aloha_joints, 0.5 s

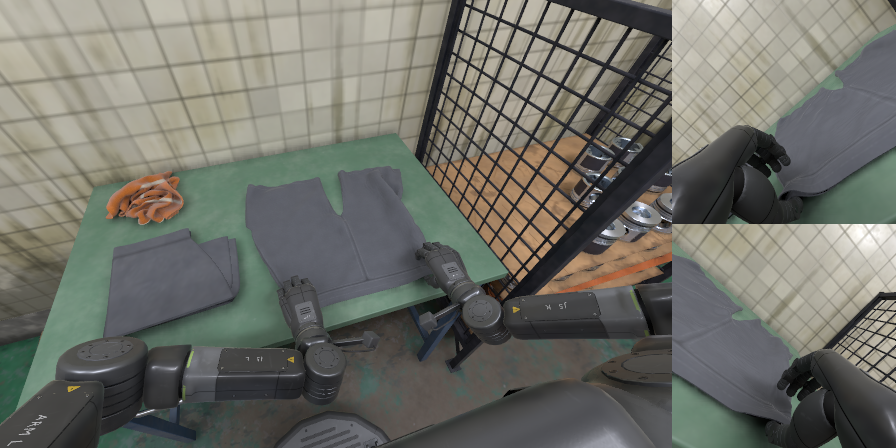R joints 24 73 -82 113 -48 -55 121, 387 -357 853, 53 -9 -85, 85 -1 53, 39, tips 15 20 125, 21 73 125, 4 74 125, -13 74 121, -27 77 109. L joints 48 7 -109 96 -21 -99 106, 390 -46 852, 53 7 -85, -85 1 -53, 39, tips 15 -20 124, 21 -74 125, 4 -74 125, -13 -74 122, -28 -76 109. Torso joints 394. Base. Head -17 49. Camera 66 -26 1483, 63 -19 -75, -29 -96 0
[0.840, 0.122, -1.908, 1.684, -0.371, -1.734, 1.844, 0.41, 0.015, -0.020, 0.124, 0.021, -0.074, 0.125, 0.004, -0.074, 0.125, -0.013, -0.074, 0.122, -0.028, -0.076, 0.109, 0.424, 1.271, -1.437, 1.966, -0.841, -0.955, 2.104, 0.40, 0.015, 0.020, 0.125, 0.021, 0.073, 0.125, 0.004, 0.074, 0.125, -0.013, 0.074, 0.121, -0.027, 0.077, 0.109, 0.394, 0.000, 0.000, 0.000, -0.299, 0.852]

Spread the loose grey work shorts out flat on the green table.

[0.722, 0.199, -1.811, 1.864, -0.480, -1.751, 1.735, 0.42, 0.015, -0.019, 0.124, 0.021, -0.075, 0.125, 0.004, -0.075, 0.125, -0.013, -0.074, 0.122, -0.027, -0.077, 0.109, 0.380, 1.407, -1.454, 2.081, -0.897, -0.894, 2.215, 0.42, 0.015, 0.019, 0.124, 0.021, 0.074, 0.125, 0.004, 0.074, 0.125, -0.013, 0.075, 0.121, -0.027, 0.077, 0.109, 0.394, 0.000, 0.000, 0.000, -0.297, 0.849]
